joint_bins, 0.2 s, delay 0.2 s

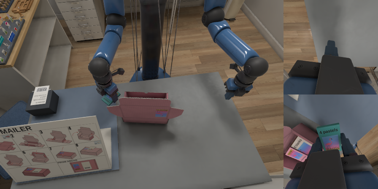R joints 13 4 97 0 -101 33, 449 -304 101, 0 0 -100, -73 -69 0, 54. L joints 9 15 80 0 -96 -20, 524 288 90, 0 0 -100, -19 -98 0, 0. Torso joints 796. Base. Camera 845 -177 761, -50 4 -86, 12 99 -2

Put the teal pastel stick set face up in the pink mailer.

107 137 116 128 131 108 138 128 128 128 128 128 128 1 128 128 128 128
